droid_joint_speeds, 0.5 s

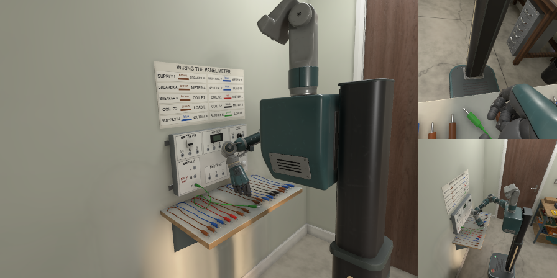R joints 79 44 -101 104 -76 85 100, 385 -148 65, 1 -35 -93, -80 56 -22, 11, tips 18 28 106, 18 66 108, 6 44 74, -10 40 67, -21 39 60. Torso joints 715. Base. Camera -235 580 474, 76 -63 -15, -64 -76 -6

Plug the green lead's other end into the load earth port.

[-0.25, 0.12, 0.09, -0.35, 0.39, -0.15, 0.00, 0.88, 0.000, 0.000, 0.000, 0.000, 0.000, 0.000, 0.000, 0.000, 0.000, 0.000, 0.000, 0.000, 0.000, 0.000, 0.000, 0.000, 0.000, 0.000, 0.000]
